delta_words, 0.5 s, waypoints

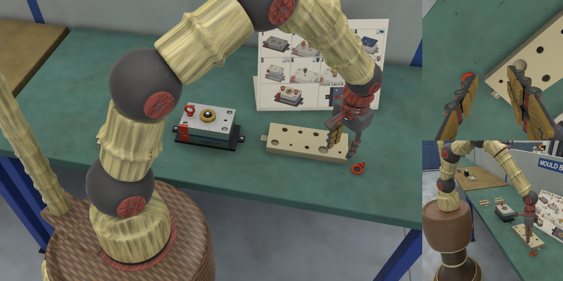R 364 853 732, 7 99 9, -60 -3 80, 46. Base. Camera 1807, -1 75 67, 100 2 0

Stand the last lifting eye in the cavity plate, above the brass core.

R right 62 down 31 near 21 ccw 8 tipright 2 B500500500
